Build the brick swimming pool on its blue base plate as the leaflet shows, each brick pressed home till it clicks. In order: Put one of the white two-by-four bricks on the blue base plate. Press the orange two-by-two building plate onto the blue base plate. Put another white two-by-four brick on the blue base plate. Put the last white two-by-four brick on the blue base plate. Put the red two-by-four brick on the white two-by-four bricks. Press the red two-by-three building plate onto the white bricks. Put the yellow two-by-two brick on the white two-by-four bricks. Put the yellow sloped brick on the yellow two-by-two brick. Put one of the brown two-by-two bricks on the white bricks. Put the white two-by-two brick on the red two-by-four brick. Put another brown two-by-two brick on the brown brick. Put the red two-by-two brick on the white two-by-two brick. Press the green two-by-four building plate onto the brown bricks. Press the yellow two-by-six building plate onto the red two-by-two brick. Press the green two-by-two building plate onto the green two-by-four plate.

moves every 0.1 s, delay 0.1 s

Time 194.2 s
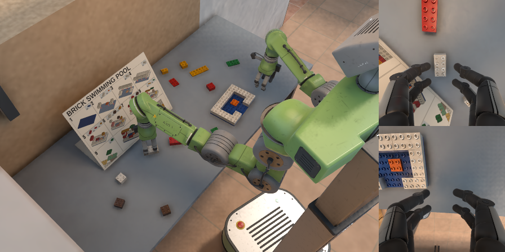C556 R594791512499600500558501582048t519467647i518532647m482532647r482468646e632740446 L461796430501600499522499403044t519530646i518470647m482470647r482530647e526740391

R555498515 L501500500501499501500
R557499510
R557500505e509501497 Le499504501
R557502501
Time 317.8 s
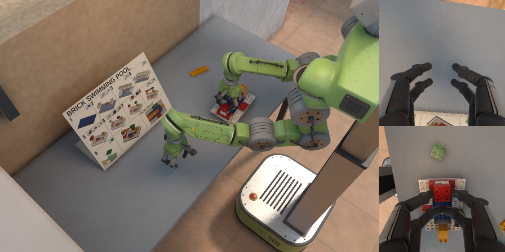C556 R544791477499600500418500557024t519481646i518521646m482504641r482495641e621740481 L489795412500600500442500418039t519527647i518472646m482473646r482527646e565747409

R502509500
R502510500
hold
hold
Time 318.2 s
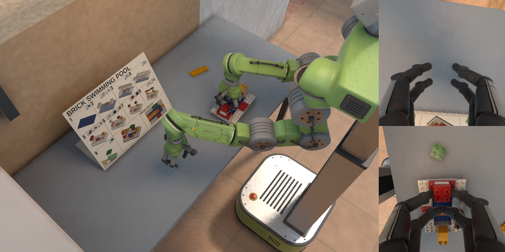C556 R544792477499600500418499557024t519481646i518521646m482504641r482495641e621740481 L489795412500600500442500418039t519527647i518472646m482473646r482527646e565747409

hold
R502503500
R502499500t500528487i500460479m500475484r500525484
Rt500510497i500484496m500491496r500509496
R502499500t500499500i500500501m500500501r500500501
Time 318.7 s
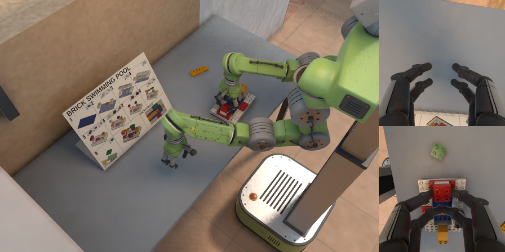C556 R544792477500600500418500557025t519480646i518521646m482505642r482495641e621740481 L489795412500600500442500418039t519527647i518472646m482473646r482527646e565747409

Rt500499500i500501500m500501500r500499500
Rt500499499i500501499m500501499r500499499
Rt500498499i500501499m500501499r500499499
R501500500t500495500i500504500m500508501r500492501
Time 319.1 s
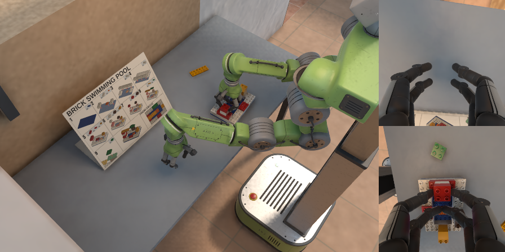C556 R544792477500600500418500557030t519478646i518524647m482507642r482492642e621740481 L489795412500600500442500418039t519527647i518472646m482473646r482527646e565747409

Rt500493500i500506499m500515503r500485503
Rt500495501i500505500m500516504r500484504
Rt500499500i500502500m500513503r500487503
Ri500499501m500508502
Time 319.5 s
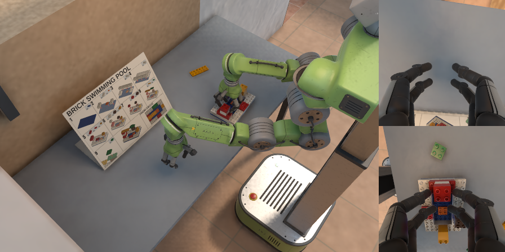C556 R544792477500600500418500557042t519472646i518529646m482523646r482477645e621740481 L489795412500600500442500418039t519527647i518472646m482473646r482527646e565747409

Rt500501500i500498500r500496501
hold
hold
R501493500m500501500
R501486500r500499500
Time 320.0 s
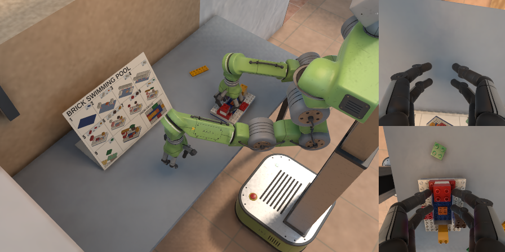C556 R544792477500600500418500557039t519473646i518528646m482526646r482473646e621739481 L489795412500600500442500418039t519527647i518472646m482473646r482527646e565747409

R501482500
R501481500
R502487500
Re494513499
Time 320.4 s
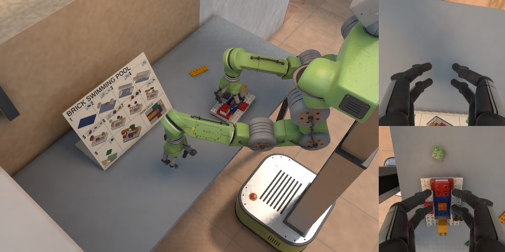C556 R544784477500600500418500557039t519473646i518527646m482527646r482473646e620736481 L489795412500600500442500418039t519527647i518472646m482473646r482527646e565747409

Re494515499
hold
Rm500501500e496508499
Rt500493502i500507502m500507502r500493502e496508499
Rt500479504i500522504m500522504r500478504e496508499
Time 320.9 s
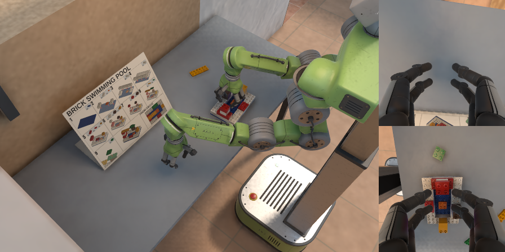C556 R544784477500600500418500557039t519473646i518528646m482528647r482473646e620737481 L489795412500600500442500418039t519527647i518472646m482473646r482527646e565747409

R501499500t500465503i500537502m500537502r500463502
Rt500462498i500539498m500539498r500461498
Rt500473496i500527496m500527496r500473496
Rt500485497
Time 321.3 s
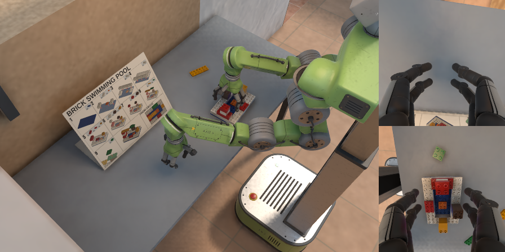C556 R544784477500600500418500557115t519434649i518566649m482566649r482434649e620737481 L489795412500600500442500418039t519527647i518472646m482473646r482527646e565747409

hold
hold
R503498512500503500500t500505500i500498500m500498500r500503500
R506497526500506500500t500511500i500492500m500492500r500508500
